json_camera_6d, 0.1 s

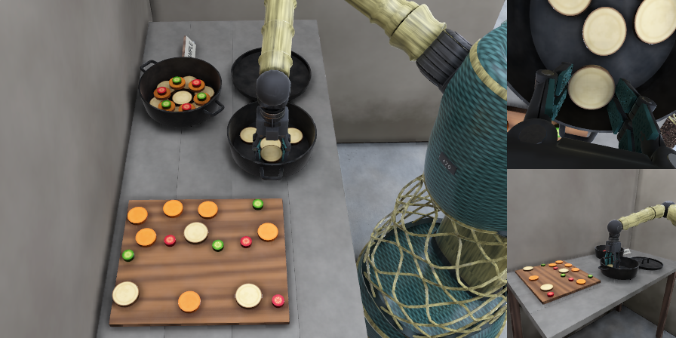R 49 -51 1476, 1 63 78, 100 2 -2, 61. Base. Camera 1993, 0 -63 -78
{"arm": {"position": [0.049, -0.051, 1.476], "rotation": [0.027, -0.778, 0.628, 1.000, 0.016, -0.023], "gripper": 0.061}, "base": [0.000, 0.000, 0.000]}

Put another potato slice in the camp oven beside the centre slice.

{"arm": {"position": [0.050, -0.034, 1.497], "rotation": [0.027, -0.777, 0.629, 1.000, 0.017, -0.021], "gripper": 0.061}, "base": [0.000, 0.000, 0.000]}
